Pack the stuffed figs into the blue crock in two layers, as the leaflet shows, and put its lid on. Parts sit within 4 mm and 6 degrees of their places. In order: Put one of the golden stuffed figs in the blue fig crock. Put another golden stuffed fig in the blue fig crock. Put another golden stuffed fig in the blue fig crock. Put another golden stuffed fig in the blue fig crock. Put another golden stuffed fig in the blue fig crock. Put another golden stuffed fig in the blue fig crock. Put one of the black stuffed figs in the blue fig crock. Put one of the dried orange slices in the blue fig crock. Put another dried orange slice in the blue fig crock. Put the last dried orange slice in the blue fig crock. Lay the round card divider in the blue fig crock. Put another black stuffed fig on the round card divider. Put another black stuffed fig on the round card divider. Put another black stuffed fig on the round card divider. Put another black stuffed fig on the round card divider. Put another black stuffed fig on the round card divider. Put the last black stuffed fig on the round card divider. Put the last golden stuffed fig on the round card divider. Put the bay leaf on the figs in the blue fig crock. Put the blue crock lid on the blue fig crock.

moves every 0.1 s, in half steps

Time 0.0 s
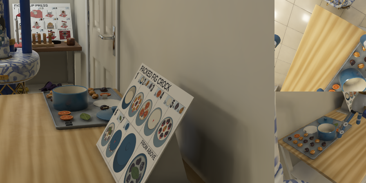C515 R351578716500600499598500521142t500418647i571541647m429541647e333489791

hold
R513496491496494495500
R533492478489486484500
R552488466483480475500
R563486460476474471500
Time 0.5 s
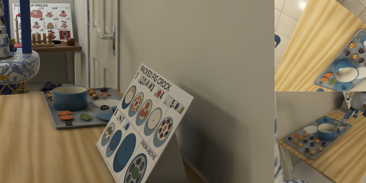C515 R360576710513599491594490533142t500418647i571541647m429541647e332489791

R563486460473474471500
R555488466476478475500
R535490477485486483500
hold
hold
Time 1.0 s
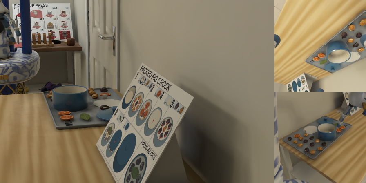C515 R370574704529594481586482547142t500418647i571541647m429541647e332489790

hold
R500500500 B500501500
B503508502
B509520505
B514533508
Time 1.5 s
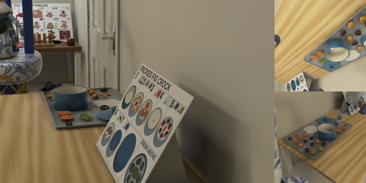C515 R377574703530593481586482548142t500418647i571541647m429541647e336489790

B518544510
B521552512
B523556513
B523556513
B522552512
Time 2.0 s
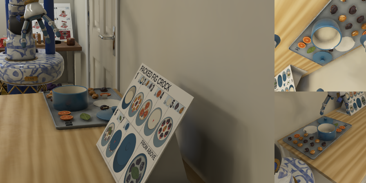C515 R412574700531594482584482552142t500418647i571541647m429541647e366489785

B519545511
B514534508
B509521505
B504509502
hold
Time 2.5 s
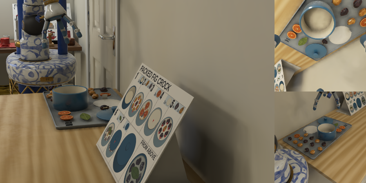C515 R429574700531594483583483553142t500418647i571541647m429541647e384489783

hold
hold
hold
hold
R499502502500498503500
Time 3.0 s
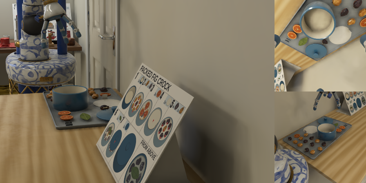C515 R428574700531594483583483553142t500418647i571541647m429541647e384489783

R496516515500492510500
R493532532502484521500
R490544547503478530500
R487554555505472536500
R486558556509470539500
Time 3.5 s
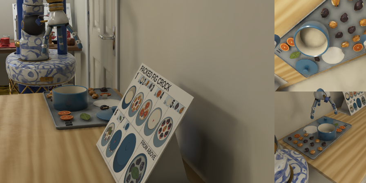C515 R426583709514598488575497566142t500418647i571541647m429541647e386489784

R487560558510468540500
R487558558513470537500
R486558556514470535500
R490548547513474530500
R493538537511482523500
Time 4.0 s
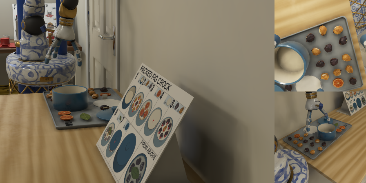C515 R421599725481598499551511585142t500418647i571541647m429541647e393491780

R495520521506490512500
R497506508502496504500
hold
hold
R502502497498510499500t500503500i498499500m502499500
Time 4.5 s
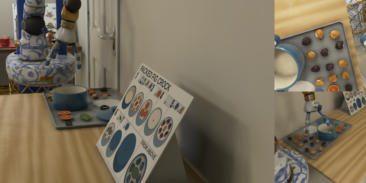C515 R421601726478597500549511586142t500418647i571541647m429541647e395492779

R502504497494522498500t500508500i493496500m507496500
R504508495492534497500t500512500i490494500m510494500
R505510496491542496500t500510500i491495500m509495500
R506510495491548496500t500508500i491495500m509495500
R506510495491550496500t500506500i491495500m509495500
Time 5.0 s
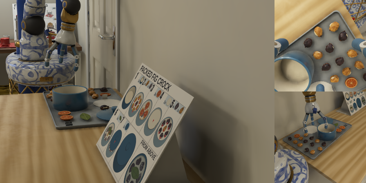C515 R422603725481598500577515562117t500433647i557533647m443533647e396493778

R506512492489552494500t500505500i491495500m509495500
R506512492489552494500t500506500i491495500m509495500
R505512494492552494500t500507500i491495500m509495500
R505512494492552494500t500507500i491494500m509494500
R508512493492552494500t500508500i490494500m510494500
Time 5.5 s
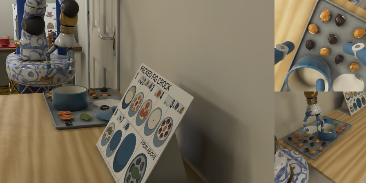C515 R424607723485599500596514522092t500442647i545526647m455526647e398494776

R506510495494552495500t500508500i490494500m510494500
R506510492494554495500t500508500i490494500m510494500
R506512492494552495500t500508500i489494500m511494500
R505512494494552495500t500510500i489494500m511494500
R505512494495552494500t500512500i493496500m507496500
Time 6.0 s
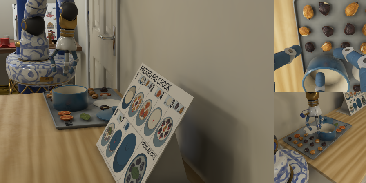C515 R426610721490600500594509468056t500457647i528516647m472516647e400495775

R505510494495554494500t500512499i495497499m505497499
R506510495496554495500t500513499i496498499m504498499e514504501
R506512495496552495500t500504499i493496498m507496498
R506512492496552495500t500512496i481489492m519489492
R504512491496554495500t500503500i500500501m500500501
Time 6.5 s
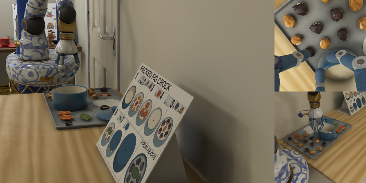C515 R427613719496600500568503427024t500474644i515508643m485508643e403496774

R505512494496552495500t500508498i493496497m507496497
R505514496499550494500t500498503i509505504m491505504
R506518495499544494500t500498502
R504526495500532497500
R501532498501518498500
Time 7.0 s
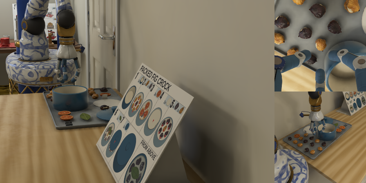C515 R429619718499600500535501407036t500473647i522513647m478513647e407498772

R500530500498508499500
R498522499498502499500
R500512500
R500504500500500500500
hold
hold
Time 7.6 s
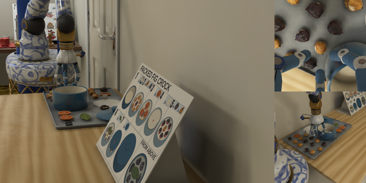C515 R429623718500600500533500406037t500473647i523513647m477513647e409500769

R500524500500498500500
R500548500500496500500
R500556500500496500500
R497550500500496500500
R499538502
